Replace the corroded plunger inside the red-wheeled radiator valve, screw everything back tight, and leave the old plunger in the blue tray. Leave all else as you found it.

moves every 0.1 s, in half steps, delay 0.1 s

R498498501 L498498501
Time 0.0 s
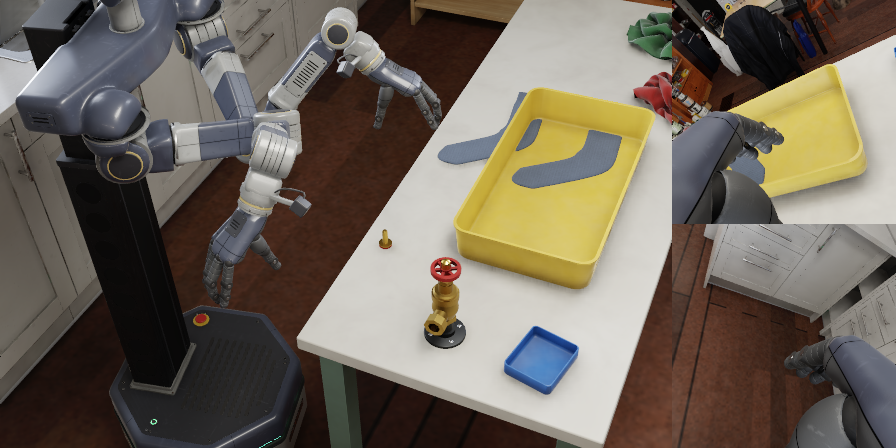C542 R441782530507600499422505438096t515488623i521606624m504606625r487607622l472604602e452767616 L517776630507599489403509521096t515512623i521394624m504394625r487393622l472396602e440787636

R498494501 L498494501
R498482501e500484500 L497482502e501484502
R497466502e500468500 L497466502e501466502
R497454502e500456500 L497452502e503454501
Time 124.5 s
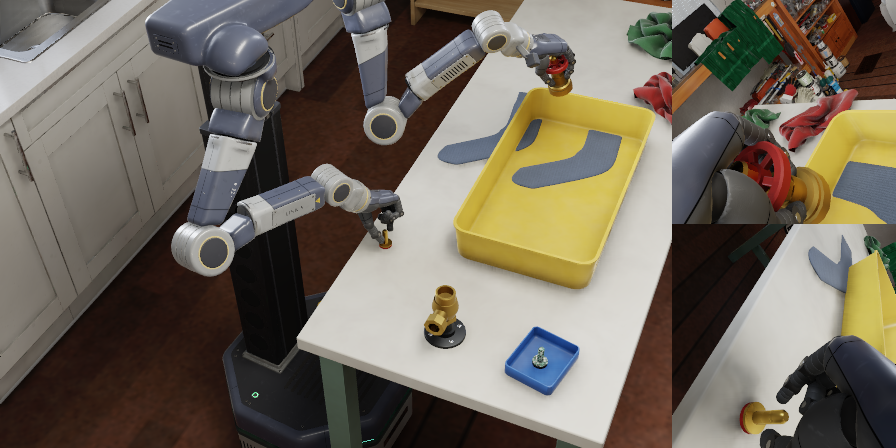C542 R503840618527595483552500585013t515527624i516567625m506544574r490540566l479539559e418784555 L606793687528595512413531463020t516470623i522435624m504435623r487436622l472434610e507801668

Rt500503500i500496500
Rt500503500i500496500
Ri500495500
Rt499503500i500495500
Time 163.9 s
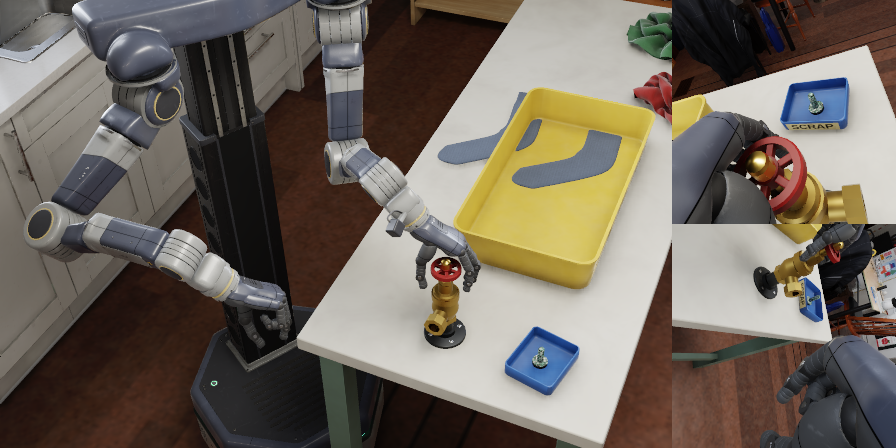C542 R449805518512594468594500535015t515526624i515568626m507543574r490540566l479539560e353771558 L529814552500597475400501503066t515494624i521413626m503413625r487412622l472410609e485801634

L497520502470394487500
L496516501476410485500
L496512501481430486500t500497500i500503500m501503500r500503500l500503501
L499508503488452489500t500491500m501502500
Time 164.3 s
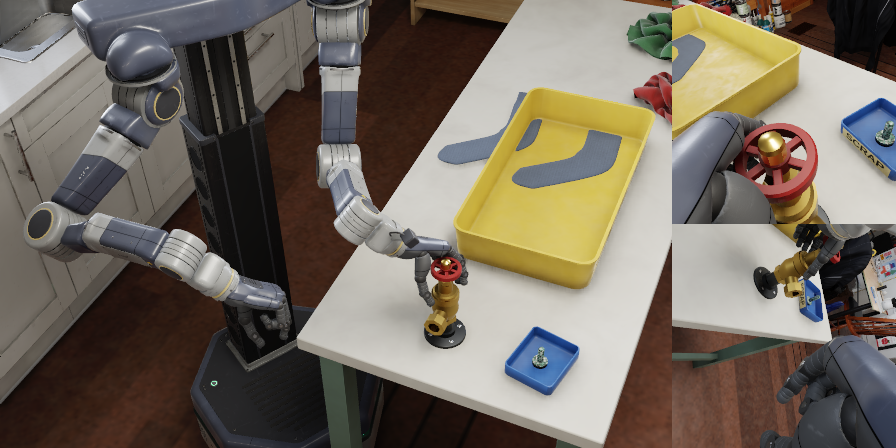C542 R449805518512594468594500535015t515526624i515568626m507543574r490540566l479539560e353771558 L529818552532588465426501433066t515493624i521413626m503413625r487412622l472410609e480797625

L499504503494468494500t500495500i500503500m500504500r500503500l500506500
L499502503498484497500t500489500i500510500m500511500r500510500l500512500
Lt500489500i500511500m500512500r500512500
Lt500489500i500512500m500512500r500512500l500510500
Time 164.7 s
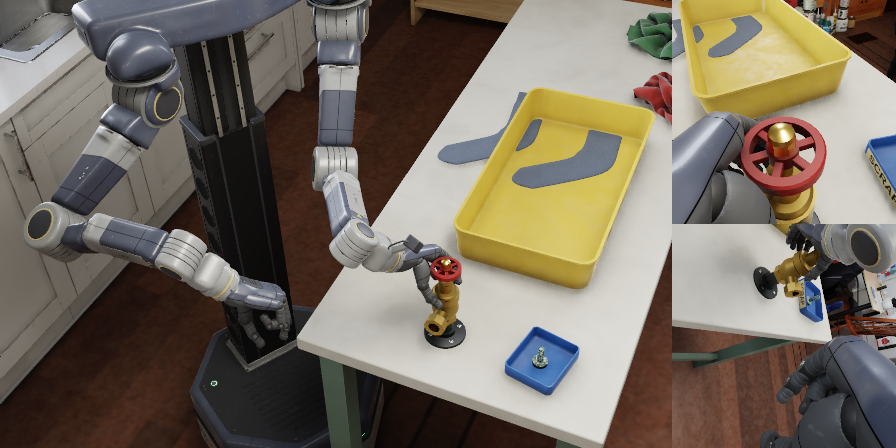C542 R449805518512594468594500535015t515526624i515568626m507543574r490540566l479539560e353771558 L529819552546584471446500416054t515486624i521417626m504418625r487417622l472418609e479793619

Lt500492499i500503499m500502499r500504500l500501500
Lt502475495i500511498m500506498
Lt503459487i499519495m500510496
Lt503458485i499522495m500513496
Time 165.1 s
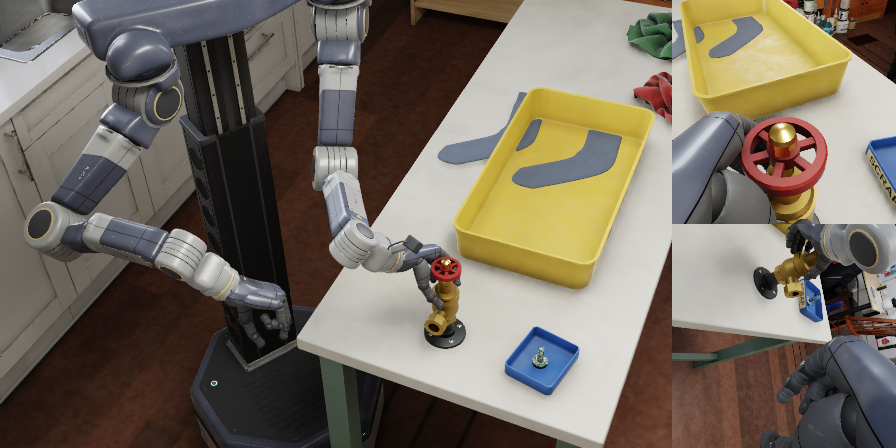C542 R449805518512594468594500535015t515526624i515568626m507543574r490540566l479539560e353771558 L529819552546584471446500416048t516484624i521422625m504421626r487427622l472424609e479793619

Lt503457484i499525494m501516496r500502500l501503500
Lr501507498
hold
Lr501507498l500501500
hold
L501498504498502501500r500505499
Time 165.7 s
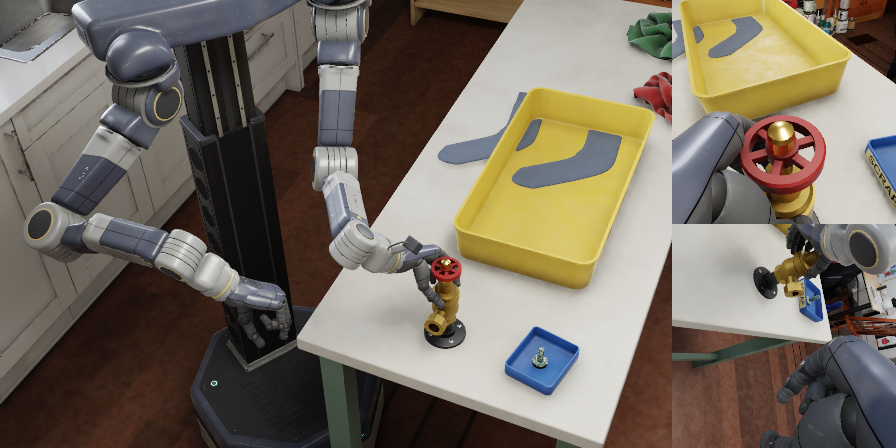C542 R449805518512594468594500535015t515526624i515568626m507543574r490540566l479539560e353771558 L529819552546584471446500416045t516482624i521422625m504421625r487428621l473427609e479793619

L502498506498516501500
L502498506500532500500
L503498508500548500500
L506500508500560500500
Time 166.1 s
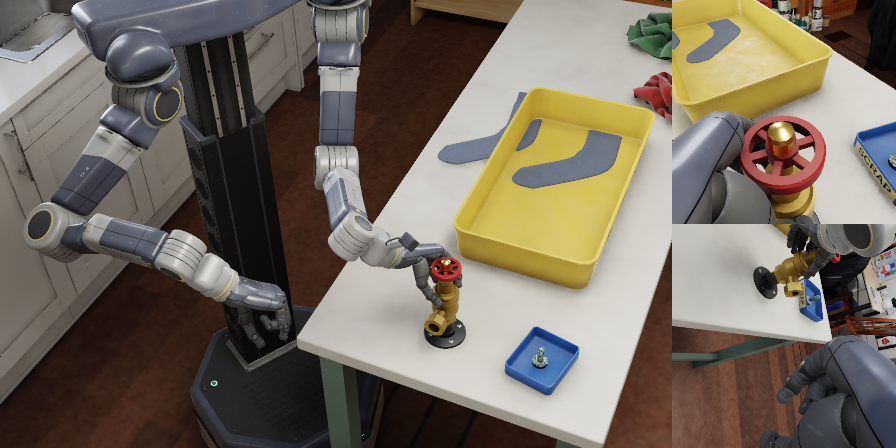C542 R449805518512594468594500535015t515526624i515568626m507543574r490540566l479539560e353771558 L529819552541584463433500426045t516482624i521422625m504421625r487428621l473427609e479796623

L506500508500566500500
L506500508500568500500
L507500507500568500500
L507500507500568500500
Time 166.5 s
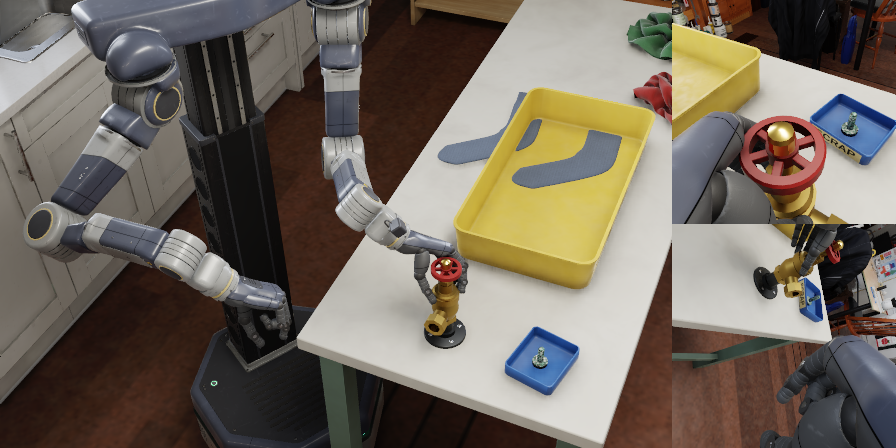C542 R449805518512594468594500535015t515526624i515568626m507543574r490540566l479539560e353771558 L529819552518584449406500466045t517482625i521422625m504421625r487428621l473427609e483803640

L507500507500568500500
L507500507500568500500t501457484
L508500504498568501500
L508500504498566501500
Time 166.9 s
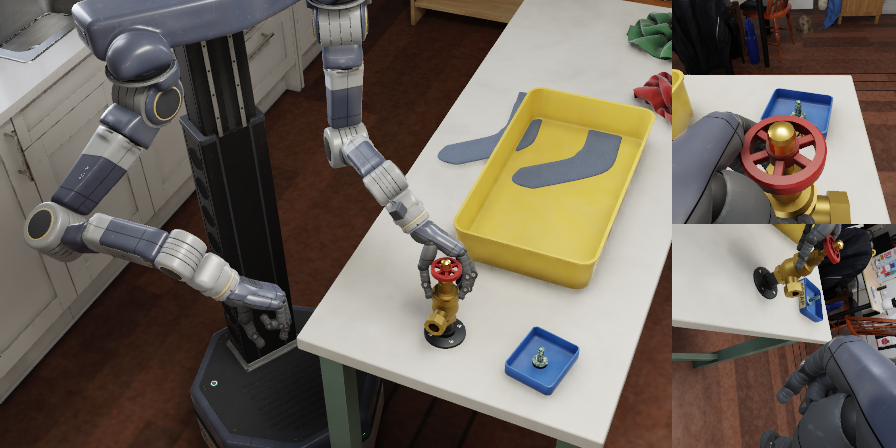C542 R449805518512594468594500535015t515526624i515568626m507543574r490540566l479539560e353771558 L529819552491584447401500516045t518482625i521422625m504422625r487429621l473427609e485805654

L508498504500556500500
L505498504500546500500t497457484i500525494
L505498504498544501500t495457483r501501500
L504496502499542503500t492457483r501498501
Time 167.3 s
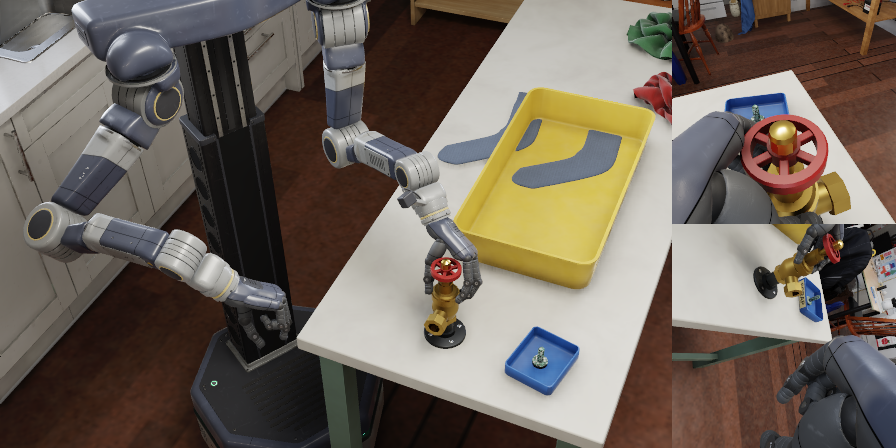C542 R449806518512594468594500535015t515526624i515568626m507543574r490540566l479539560e353771558 L529820552473584454414501552044t523482625i521423625m503422624r487432621l473427609e485805655

L505494504499532503500
L503494505498524501500t490457483
L502496503498518501500t489457483r500501500
L501496502499518503500
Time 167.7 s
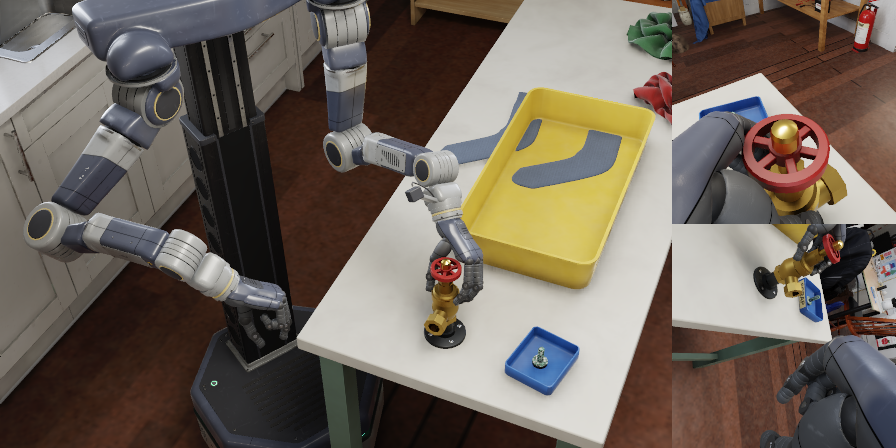C542 R449805518512594468594500535015t515526624i515568626m507543574r490540566l479539560e353771558 L529820552464584460426501567044t524482625i520422625m503423624r488430622l473427609e487805652

L499498503500500500500t487457483
Lt486457482r500499500
hold
L502500503t487457482r501501500
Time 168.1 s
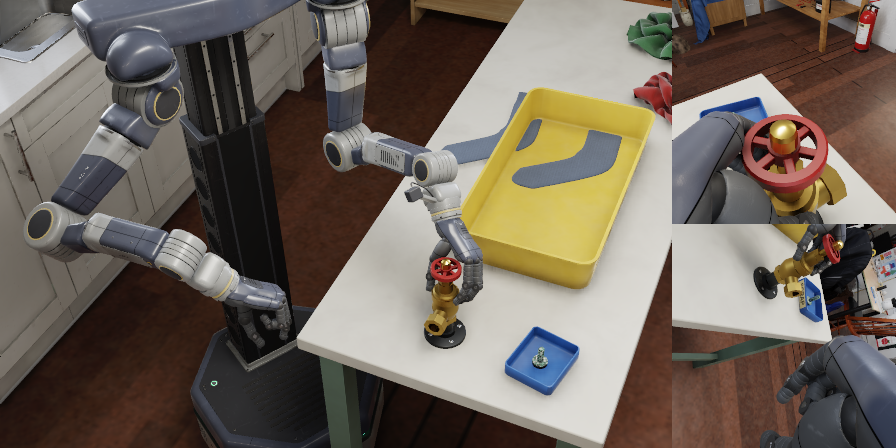C542 R449805518512594468594500535015t515526624i515568626m507543574r490540566l479539560e353771558 L529820552465584459425501566045t521482625i520422625m503423625r488429622l473427609e487805652

Lr501503499
hold
L502500503500514500500
L501502502498526501500
L501502502498534501500
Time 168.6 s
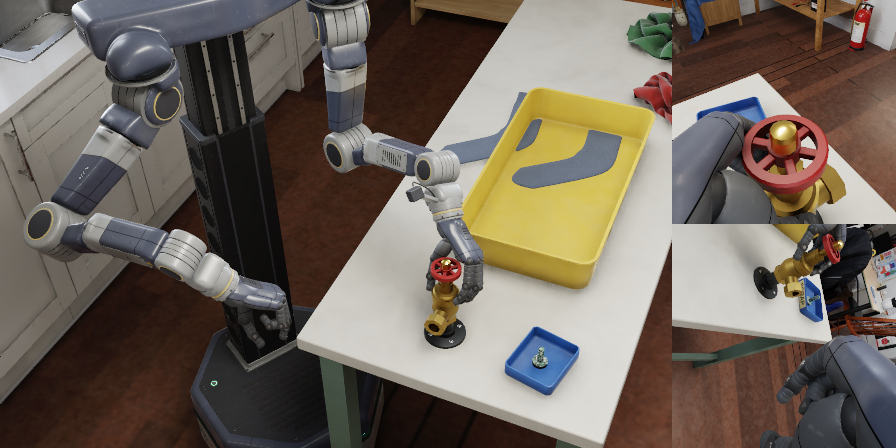C542 R449805518512594468594500535015t515526624i515568626m507543574r490540566l479539560e353771558 L529820552463584461428500569045t521482625i520422625m503423625r488430621l473427609e487805651

L501498504500494500500
L499498503i501526494m503513498r500500501
hold
L502500503500506500500i500525494r500503499
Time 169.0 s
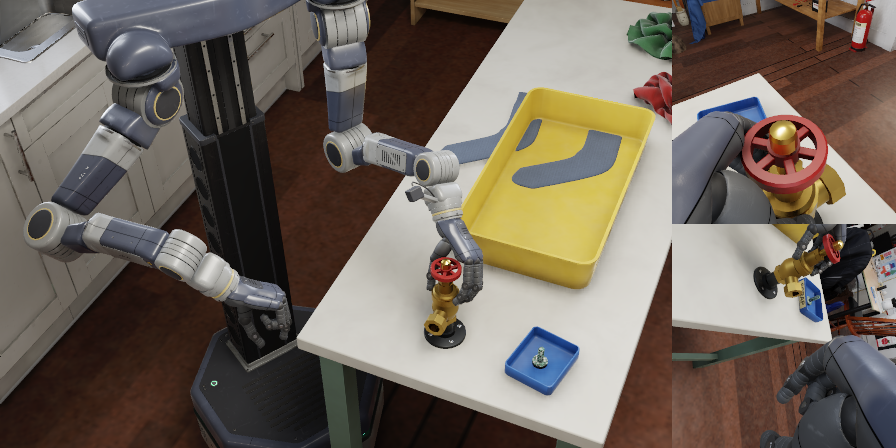C542 R449805518512594468594500535015t515526624i515568626m507543574r490540566l479539560e353771558 L529819552464584460426500567045t518483625i521422625m503422625r488429622l473427609e487805651

Li500525494r500501500
L501500502t496468491i500518497m501510498
L499502503497498499500t496490499i500505500m501503500r500500501
L498502501497494499500t500501500i500499500m500499500r500499500l500499500
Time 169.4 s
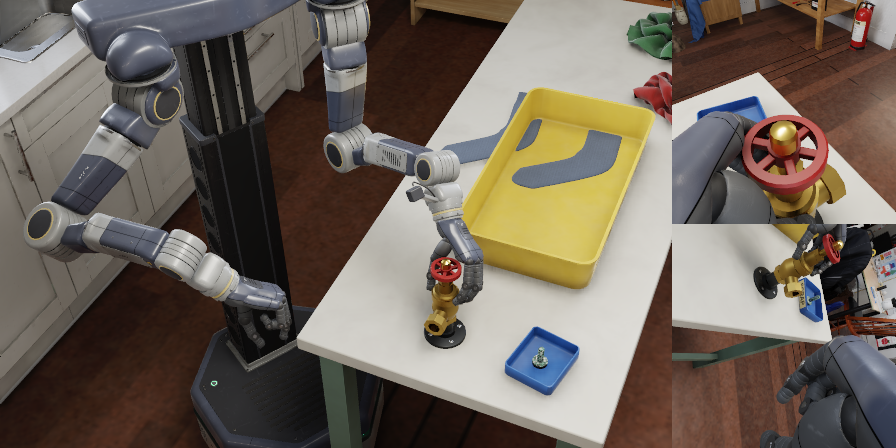C542 R449805518512594468594500535015t515526624i515568626m507543574r490540566l479539560e353771558 L529820552464584460426500567046t519483625i521422626m504422625r488429622l473427609e487805651

L498502501498498501500t499502500i500498500m500498500r500498500l500497500
Lt499503500i500497500m500497500r500496500l500496500
Lt499504499i500496500m500496500r500494500l500494500
Lt498514499i500488500m500487500r500486500l500486500
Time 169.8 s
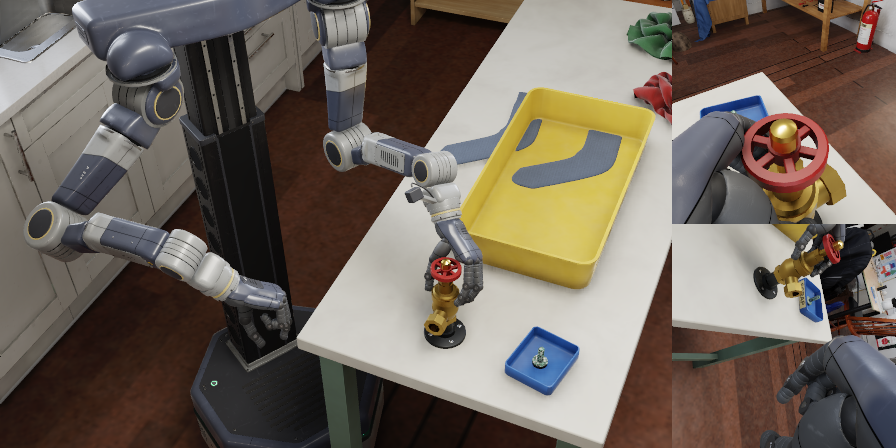C542 R449805518512594468594500535015t515526624i515568626m507543574r490540566l479539560e353771558 L529820552465584459424500565052t519486625i521419626m504419625r488426622l473424609e487805652

Lt497515500i500485500m500484500r500484500l500485498
L499496503t497511500i500490500m500490500r500485499
L499484503t498504500i500498500m500498500l500494498
L499470503t499500500
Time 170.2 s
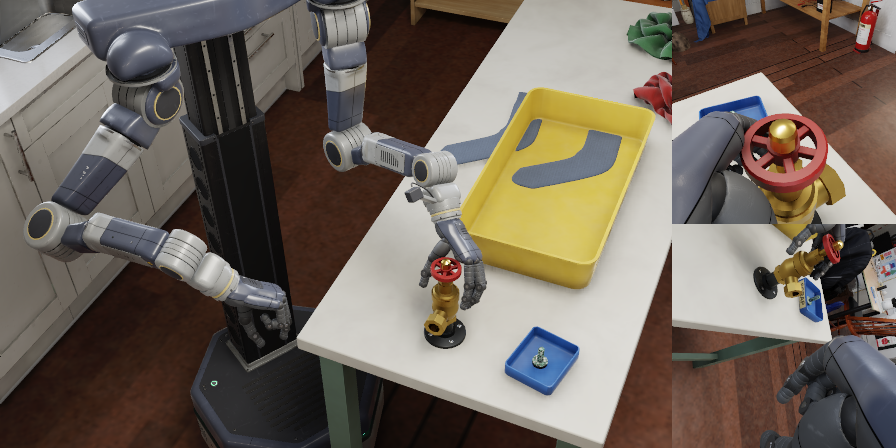C542 R449805518512594468594500535015t515526624i515568626m507543574r490540566l479539560e353771558 L529819552464584459424500565081t516500624i521405626m503405625r488409622l473411609e487805652

L501460502502500496500
L500454500506500494500
L497440499514504488500
L497430499521506484500
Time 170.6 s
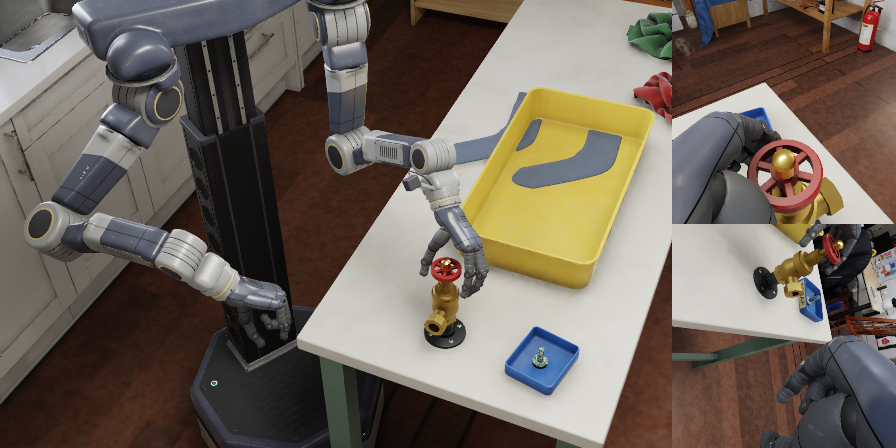C542 R449805518512594468594500535015t515526624i515568626m507543574r490540566l479539560e353771558 L529811552467586462424500565079t515500624i521406626m504406626r488406621l472406607e488805648

L497418499524506479500
L502416506524508475500
L512430526516516473500
L524448547508526473500
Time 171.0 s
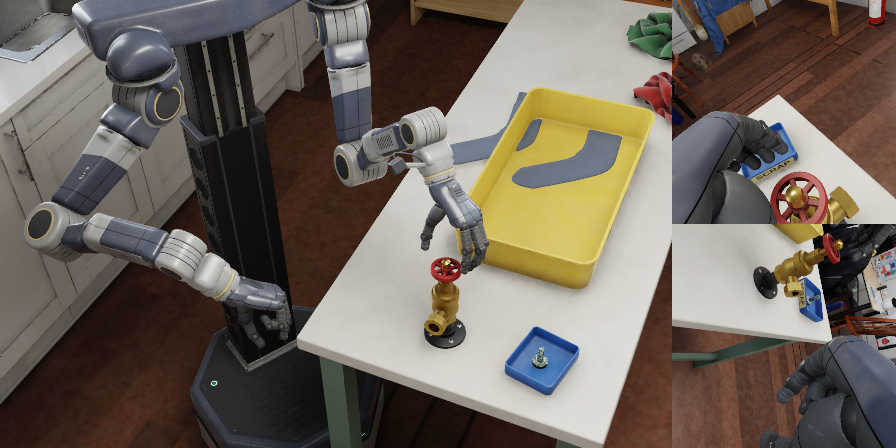C542 R449805518512594468594500535015t515526624i515568626m507543574r490540566l479539560e353771558 L530794553481596478429502570079t515500624i521406626m504406626r488406621l472405607e492801632

L535466568500536471500
L540480579496542472500
L539486577494540473500
L535488568493534476500
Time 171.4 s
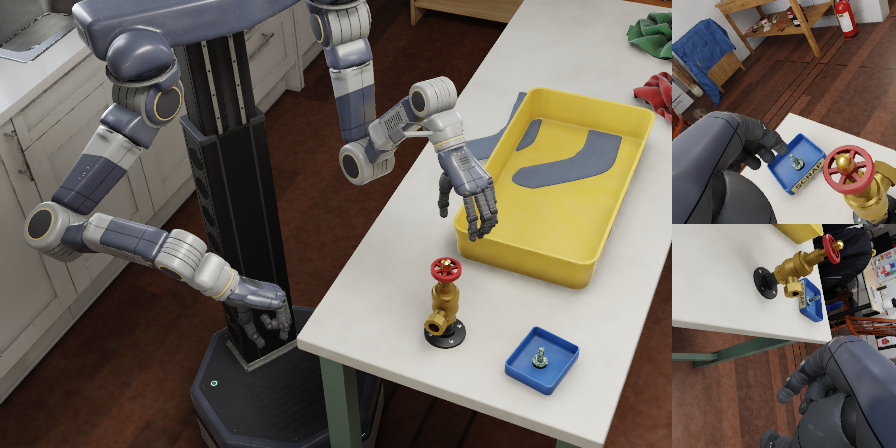C542 R449805518512594468594500535015t515526624i515568626m507543574r490540566l479539560e353771558 L538787568497598481452516586079t515500624i521406626m504406626r488406621l472405607e495801635

L528490553495528482500
L520492542497522485500
L514494529498514489500
L509498518499508496500
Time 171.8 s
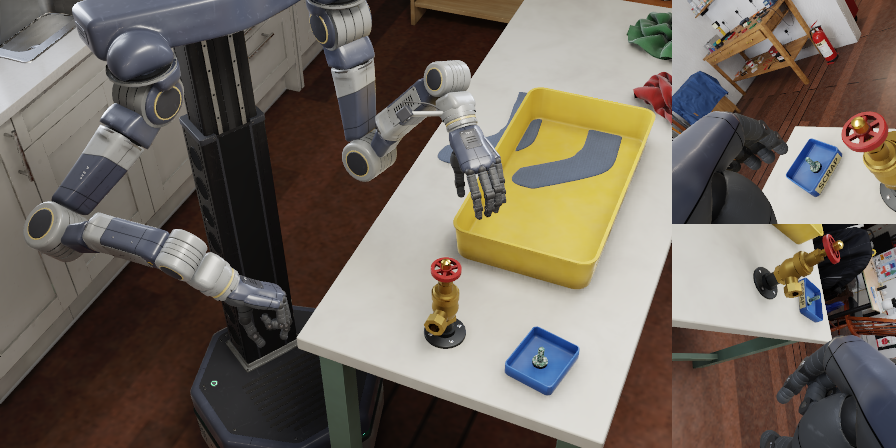C542 R449805518512594468594500535015t515526624i515568626m507543574r490540566l479539560e353771558 L544785578507597477472524593079t515500624i521406626m504406626r488406621l472405607e497802640

hold
hold
hold
L499498503
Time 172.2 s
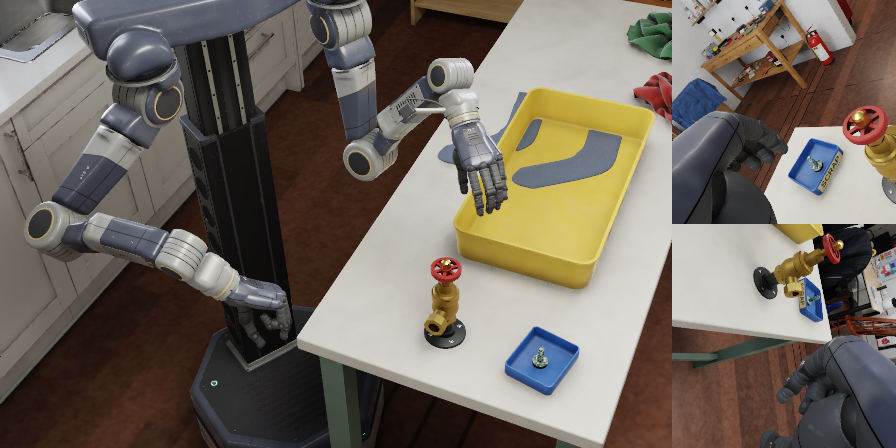C542 R449805518512594468594500535015t515526624i515568626m507543574r490540566l479539560e353771558 L545785579507597477475524594079t515500624i521406626m504406626r488406621l472405607e498802640

hold
hold
hold
hold
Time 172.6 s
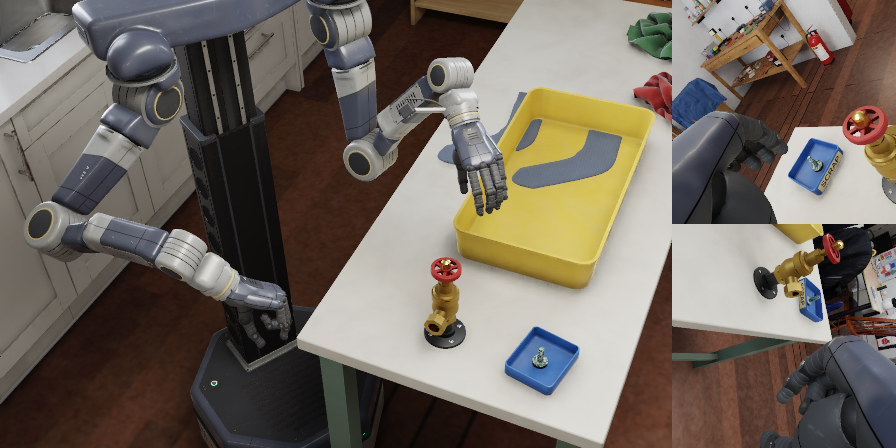C542 R449805518512594468594500535015t515526624i515568626m507543574r490540566l479539560e353771558 L545785579507597477474524594079t515500624i521406626m504406626r488406621l472405607e498802640

hold
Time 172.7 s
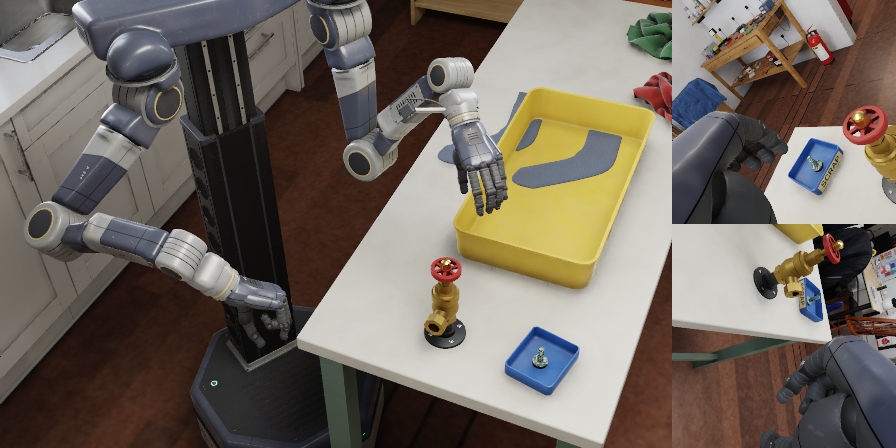C542 R449805518512594468594500535015t515526624i515568626m507543574r490540566l479539560e353771558 L545785579507597477474524594079t515500624i521406626m504406626r488406621l472405607e498802640

hold
hold
L499500503
done
